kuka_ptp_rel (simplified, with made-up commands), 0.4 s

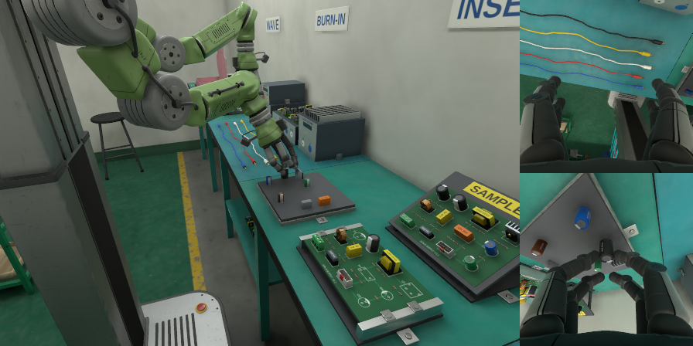R joints -45 -6 26 71 120 101 135, 458 8 872, 43 -25 -87, 50 87 -1, 18, tips 19 -16 146, 18 18 146, -18 11 144, -18 -11 144. L joints 23 -19 63 70 117 151 -166, 430 349 1016, -1 0 -100, 18 -98 0, 126, tips 18 74 147, 18 -74 147, -18 -74 147, -18 74 147. Torso joints 847. Base. Camera 165 -694 1227, 25 86 -44, 96 -29 -3

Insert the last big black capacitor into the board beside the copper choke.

R: PTP_REL {A1 4.07, A2 -5.78, A3 5.00, A4 6.85, A5 -1.38, A6 4.64, A7 -8.65}
R: GRIP(3.8)
R: SET_index({index_x 0.0, index_y -0.8, index_z -0.3})
R: SET_middle({middle_x 0.0, middle_y -0.3, middle_z -0.5})
R: SET_ring({ring_x 0.0, ring_y 0.3, ring_z -0.3})
